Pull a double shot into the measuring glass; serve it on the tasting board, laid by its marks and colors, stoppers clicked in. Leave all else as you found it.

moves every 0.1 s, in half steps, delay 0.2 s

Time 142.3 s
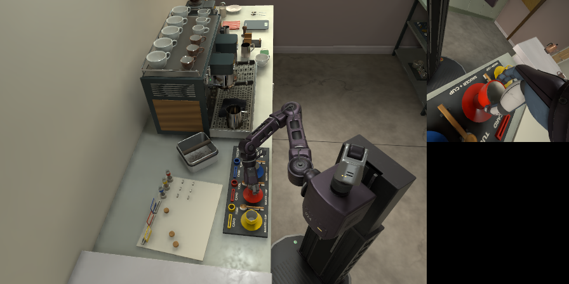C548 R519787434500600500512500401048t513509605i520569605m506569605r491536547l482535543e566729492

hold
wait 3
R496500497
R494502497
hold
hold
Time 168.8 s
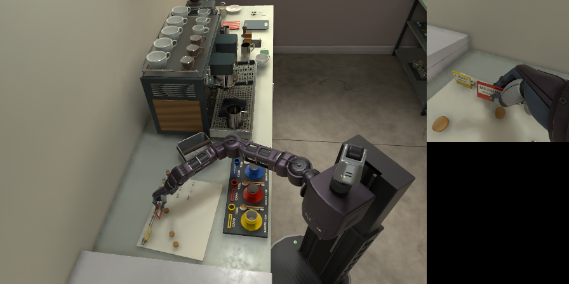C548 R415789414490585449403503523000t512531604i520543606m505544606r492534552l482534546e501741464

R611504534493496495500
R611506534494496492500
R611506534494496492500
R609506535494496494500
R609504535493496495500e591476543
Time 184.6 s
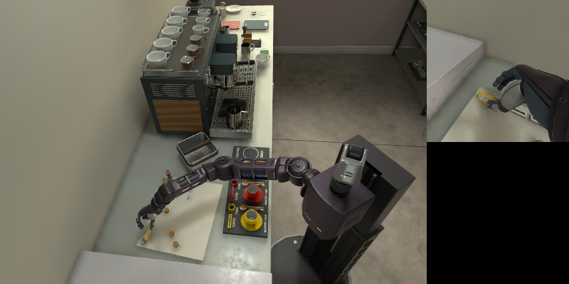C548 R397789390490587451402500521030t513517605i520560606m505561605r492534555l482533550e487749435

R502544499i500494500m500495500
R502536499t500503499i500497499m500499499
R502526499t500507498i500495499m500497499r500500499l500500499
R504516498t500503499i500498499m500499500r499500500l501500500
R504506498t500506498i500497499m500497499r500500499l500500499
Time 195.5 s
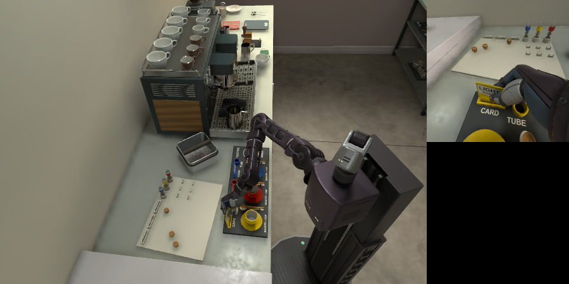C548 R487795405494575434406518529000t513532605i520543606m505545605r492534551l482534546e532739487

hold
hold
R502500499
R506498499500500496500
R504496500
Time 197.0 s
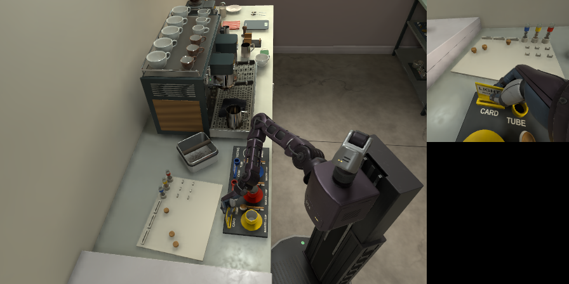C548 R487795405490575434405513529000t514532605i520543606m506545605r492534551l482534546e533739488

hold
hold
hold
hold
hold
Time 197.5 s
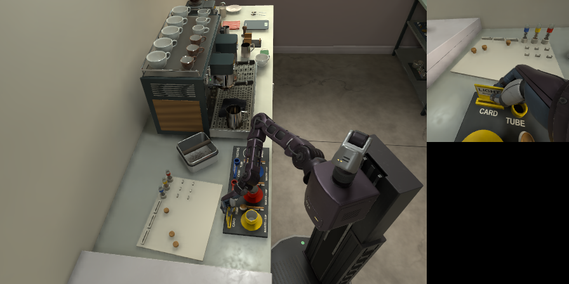C548 R487795405492575434406515529000t512532604i520543606m506546605r492534551l482534546e533738488

R501494497
R502490499499500498500
R502486499500500496500
R503488496499500494500
hold
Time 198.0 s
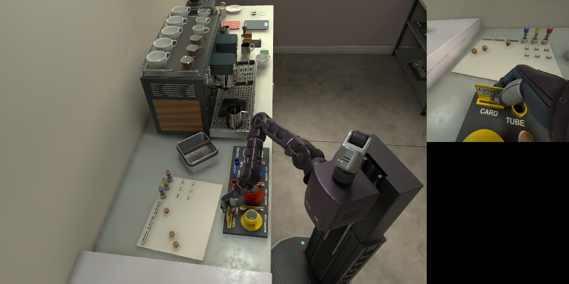C548 R487793405493575434406517529000t512532604i520543606m506546605r492534551l482534546e533737488

R501496497
hold
hold
hold
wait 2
R502502499499500498500
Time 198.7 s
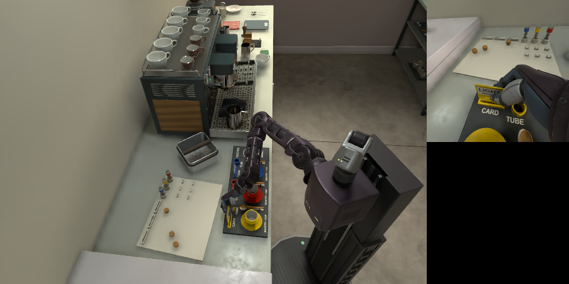C548 R487792405494574433406519529000t512532604i520543606m506546605r492534551l482534546e533737488

R503508501495502496500t501506499
R503510501492504493500
R504510500491504491500
R504508498494502492500
R502508499
hold
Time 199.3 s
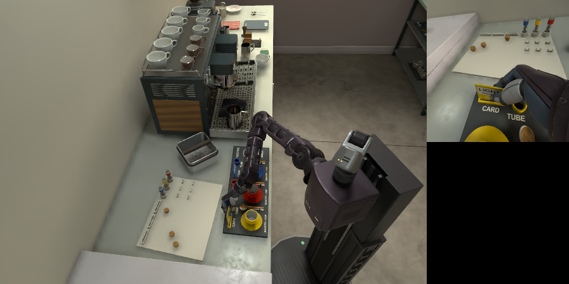C548 R488795405497571429408526530000t512532605i520543606m506546605r492534551l482534546e534737489

hold
R499500498
R496500497
R495500496
R495500496
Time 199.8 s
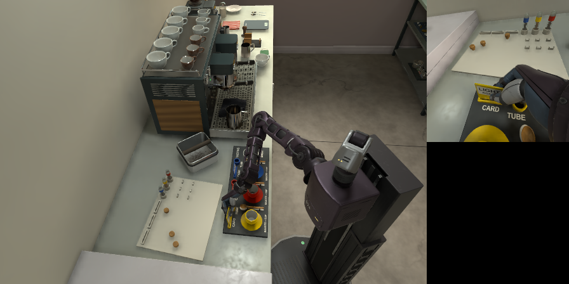C548 R488795405497570429408526530000t513532605i520543606m506546605r492534551l482534546e534737488

hold
R498500496
R502502499500500504500
R505504502500500509500
R511506503503500514500
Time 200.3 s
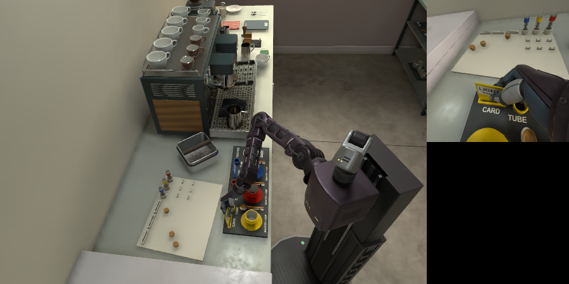C548 R487795405496570429408525530000t513532605i520544606m506546605r492534551l482534546e533737488

R512506501506500520500
R511506499509500520500
R508506494513500516500
R504506491518500509500
R500506491519500501500
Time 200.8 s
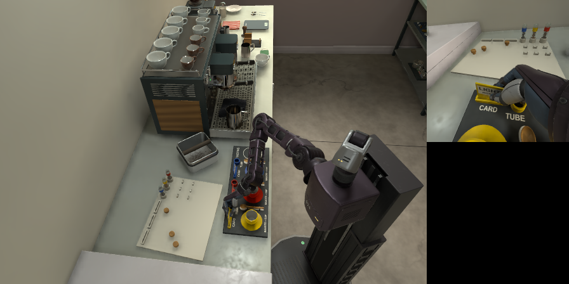C548 R489797405486573434405509531000t513532605i520544606m506546605r492534551l482534546e534740488

R500506491516500496500
R499504494510500497500
R500502496
R501502497502500499500
hold
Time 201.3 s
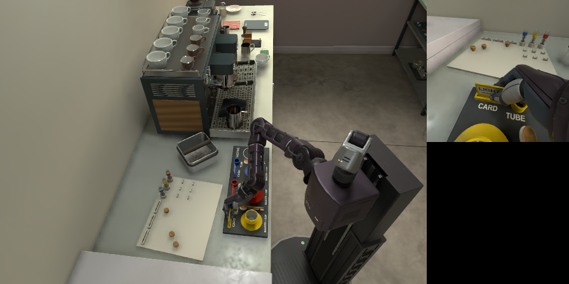C548 R489798404486580442405506531000t513533605i520544606m506546605r492534551l482534546e532744485

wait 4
Rt500503499m500499500
Rt500499500m500499500
Rt500498500i500502501m500502500
Rt500496500i500507502m500505500
Rt500490500i500513500m500512500r500500501l500500501
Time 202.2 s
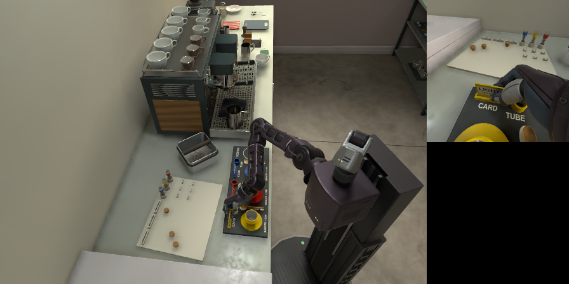C548 R489799404486581442405506532001t513531605i520544606m506546605r492534551l482534546e531744485

Rt500479499i499521499m500521500r500500502
Ri499520498r500499503
Rl500500501
Ri500506499l500500501
Rt500499500r500500502l500500501
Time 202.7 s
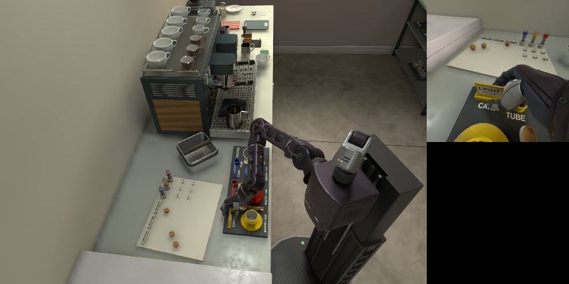C548 R489799404486581442405506532042t513512604i519566606m506567605r492534553l482534547e531744485

Rl500500501
Rl500500501
Rl500499502
hold
R499484498498500496500
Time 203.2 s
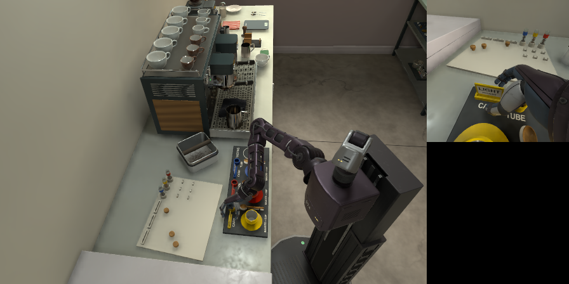C548 R489799404486581442405506532046t513510604i520569605m506569605r492534555l482534549e531744485

R499458498496500493500
R494430501496498493500
R482408500501494497500i500499500
R462410505509488500500
R432432509518482504500
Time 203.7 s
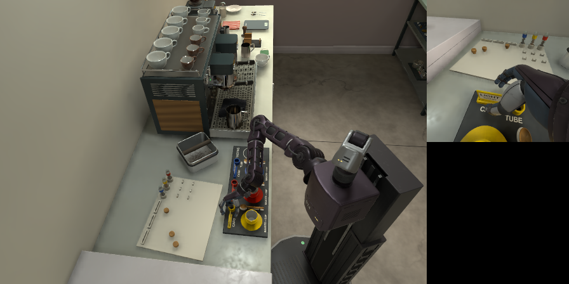C548 R488788405490580441405511531046t513510604i520569605m506569605r492534555l482533550e532737488

R408466510522476507500
R397500511523472506500
R394522513528470506500e457510471
R394532513529470507500
R394534513529470507500
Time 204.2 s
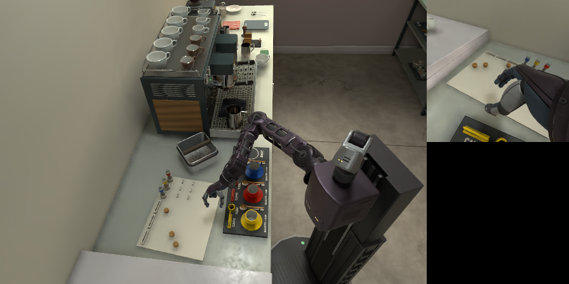C548 R467778408498589454401504512046t513510604i520568605m506569605r492534555l482533550e524735483

R395534515528472506500
R395534515529472507500
R395536515529472507500
R397536514529472507500
R397536514528472506500
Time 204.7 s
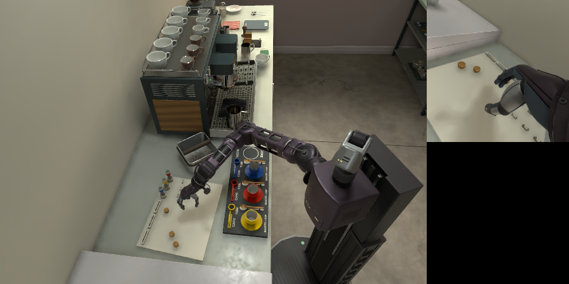C548 R439787413502597478401499485046t513510604i520568605m506569605r492534555l482533550e510739469

R409532512525474505500
R426526510521480505500
R454516507514486504500
R481508503508494502500
hold
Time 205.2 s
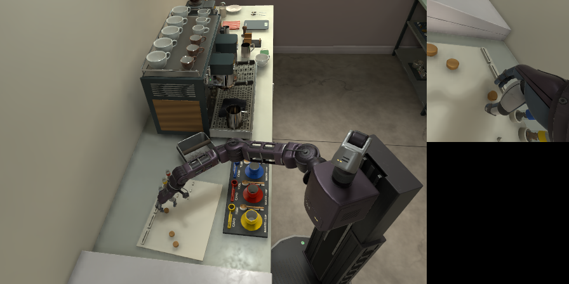C548 R415794416501600498407500464046t513510604i520568605m506569605r492534555l482533550e498741448

hold
R504502500
hold
hold
hold
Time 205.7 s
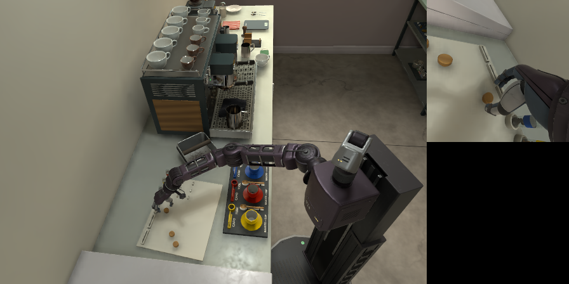C548 R414795417500600500407500462046t513510604i520568605m506569605r492534555l482533550e498742447

hold
hold
R504498498
R504496500
R504496500
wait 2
R502512499t500505500i500495500m499495500
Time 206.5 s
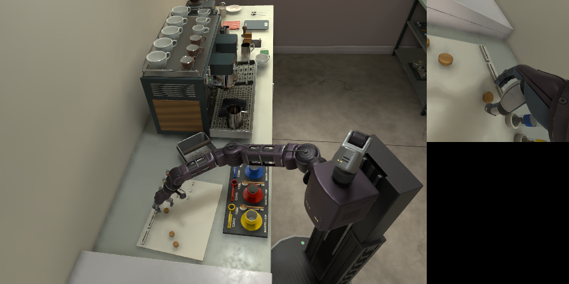C548 R414795417500600500407500462046t513510604i520568605m506569605r492534555l482533550e498742447

R503524501
R503526501t500505500i500495500m500495500
R502522499t500502500i500499500m500499500
R504516498t500506500i500497500m500497500r499500499l500500499
R504510498t500501500i500499500m500499500r499500500l501500500
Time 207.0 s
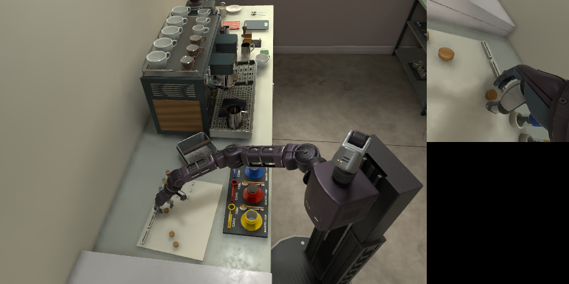C548 R414800417501600500407500462036t513515604i520563605m505564605r492534555l482533550e498744445

Rt500507499i500496499m500496499r500500499l500500499
R502500499t500499500i501500500m500499500r500500501l500500501
Ri500501500
Rm500501501
Rt500505500i500495500m500495500
Rt500511500i500489500m500488500
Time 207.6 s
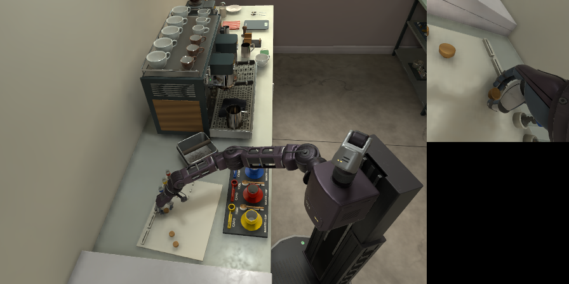C548 R414802417500600500407500462032t513517604i520562605m505562605r492534556l482533550e498745445

Rt500511500i500489500
Rt500503500i499500500m500499500r500500499l501500499
Rt500508497i499501499m500499498r500500498l501500498
Rt501514495i499498498m500496497r500500497
Ri500495499m500494497l501500498
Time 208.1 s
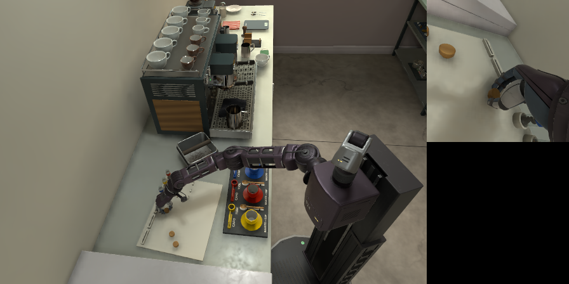C548 R414802417500600500407500462021t513523605i519556605m505556606r492534555l482533550e498745445

Rt501513496i500492498m500491497r500500497l501500498
Rt500512497i499492498
Rr500500498l500500498
Rm499492497r500500498l500500498
R502494499
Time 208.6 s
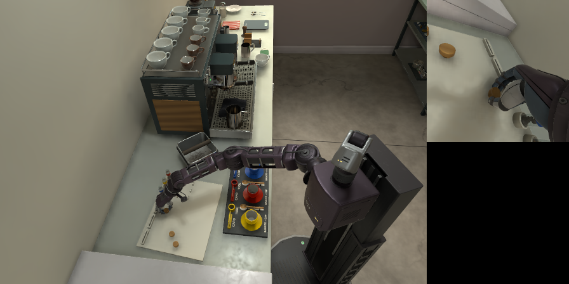C548 R414802417500600500407500462019t513524604i520555605m506555605r492533552l483533547e498745445

R503476501t501514496i499495499r500500498l500500498
R503454501
R504436507500502500500e500466525
R501426515500504500500i500494498r500501499l500501499e501460527
R500422530500506500500
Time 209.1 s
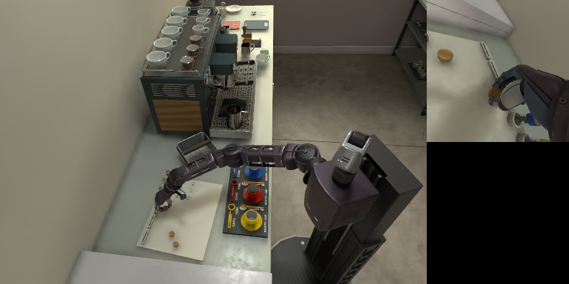C548 R414794418500600500407500463019t513524604i519556605m505555605r492533549l482533544e498741448

R498426544500510500500
R494438566500516500500
R493454585500520500500r500501499l500501499
R493472597500522500500
R491486598500522500500
